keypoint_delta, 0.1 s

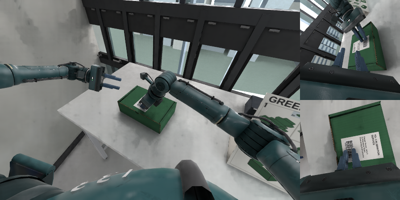R -29 425 404, -40 87 30, 56 -3 83, 12. L -151 339 459, 96 26 -7, -27 87 -40, 30. Base. Head 16 44. Camera 520, 0 70 72, 100 0 0

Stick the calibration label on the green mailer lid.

R500508500500500499500500499 L500500500 B500500500
